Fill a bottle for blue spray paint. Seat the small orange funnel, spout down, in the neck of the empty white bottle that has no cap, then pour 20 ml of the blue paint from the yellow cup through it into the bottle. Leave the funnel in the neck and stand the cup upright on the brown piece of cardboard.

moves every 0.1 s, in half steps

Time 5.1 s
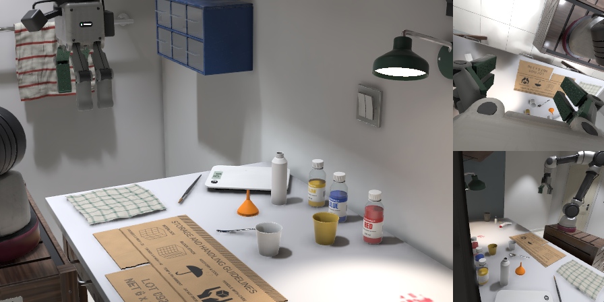C518 R441559505500600500457499590112

R497498500500500500463
R508498506502502496500
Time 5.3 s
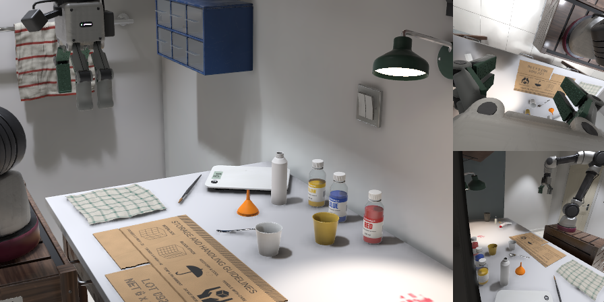C518 R441559505500600500457499590112

R526502518503506492500
R551504535505512485500
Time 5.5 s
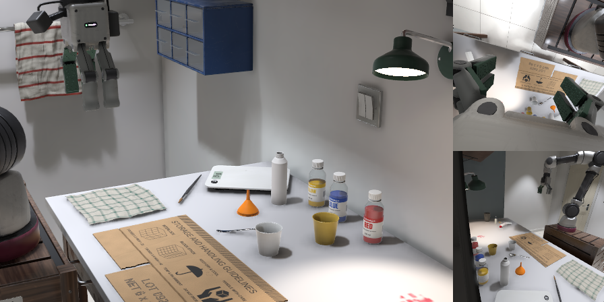C518 R444560507503600502459500591112

R574508550509518479500
R593510565515524474500
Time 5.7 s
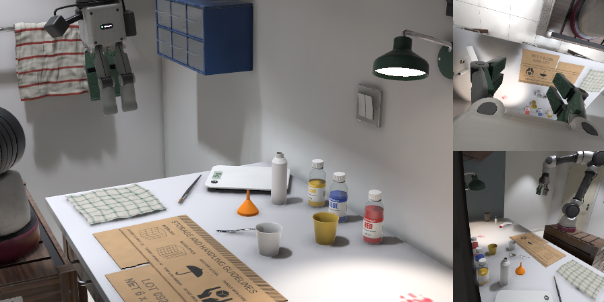C518 R453561513510599504466500594076

R606512581519528473500
R609512594525530474500
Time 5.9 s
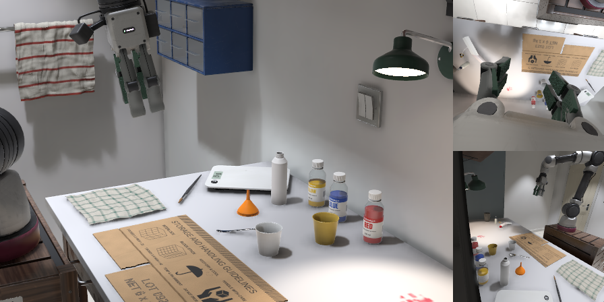C518 R464563521519598508475496597075

R607510601529532475500
R600508604531534478500
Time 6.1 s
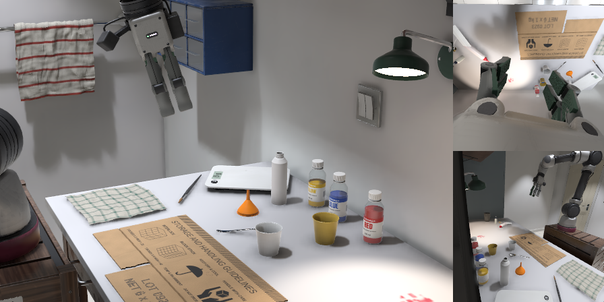C518 R472564528525596513483491598075

R594508609533534480500
R589510616535534483500
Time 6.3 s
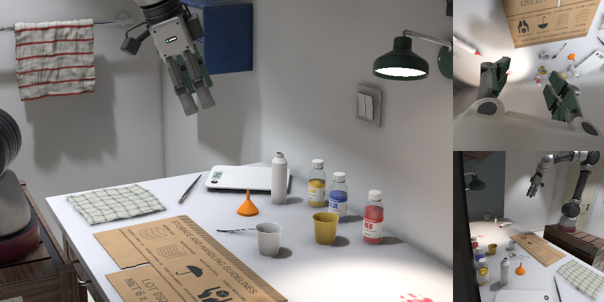C518 R484565541535591521496479598075

R583510621539536487500
R577510624542538490500
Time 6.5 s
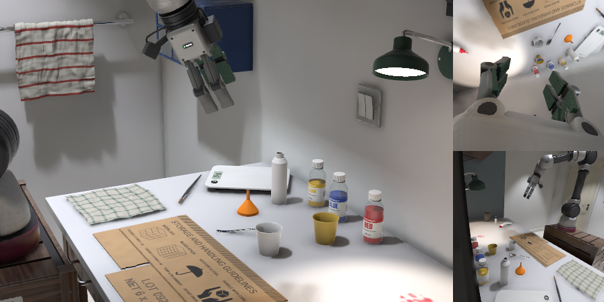C518 R493567553541587527508467594075

R570510627544538494500
R562512628544540496500
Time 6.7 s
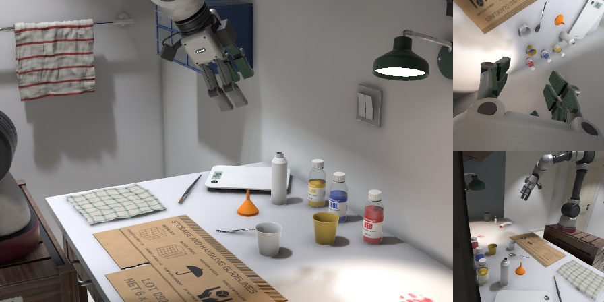C518 R500568566546582533519454587075

R558516629545540501500
R550518629547540502500
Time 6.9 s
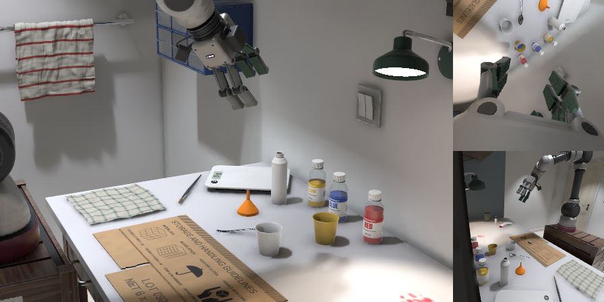C518 R506570578551577538531442575075

R543520627546540505500
R534522623545540506500
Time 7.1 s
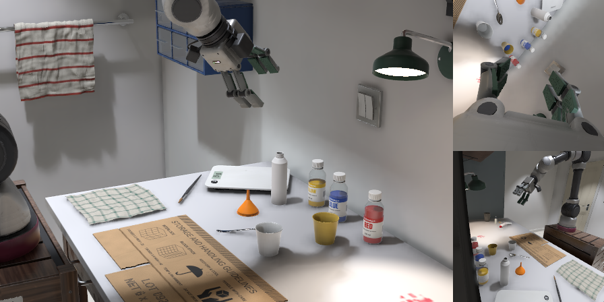C518 R510572588554573541540435564075

R529526620546540508500
R521530614546540511500
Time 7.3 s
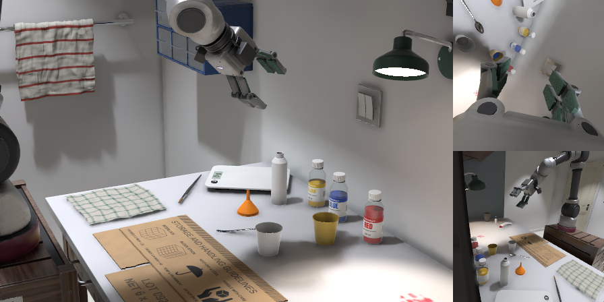C518 R514576602559567544552426543075

R514534609544542512500
R509536606543542513500
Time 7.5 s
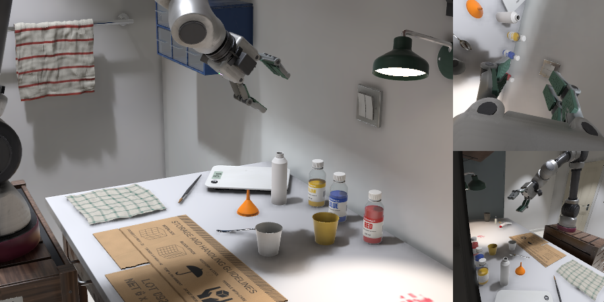C518 R516580613563563545560424524075

R503538602543540513500
R500540595543542513500
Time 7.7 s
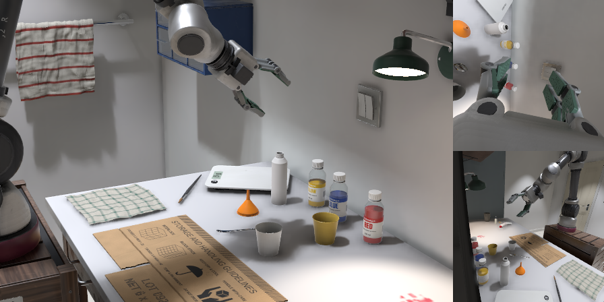C518 R517585622566560545565424504075

R495544589541542515500
R489548583541542515500
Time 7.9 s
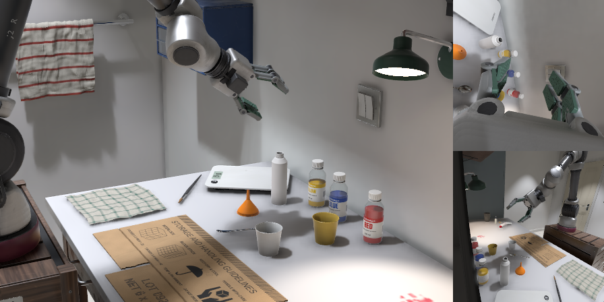C518 R516590631570557543568429483075

R484554577540542513500
R479558568540544510500
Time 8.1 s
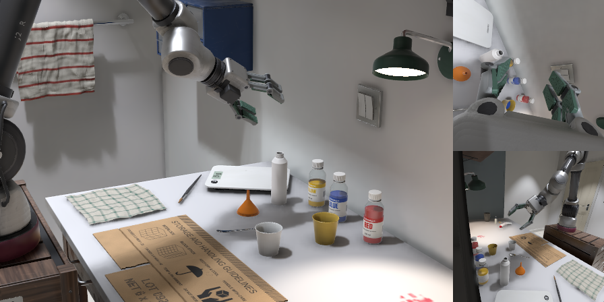C518 R515596638574554539567435464075

R475562561540544510500
R469566550539544509500
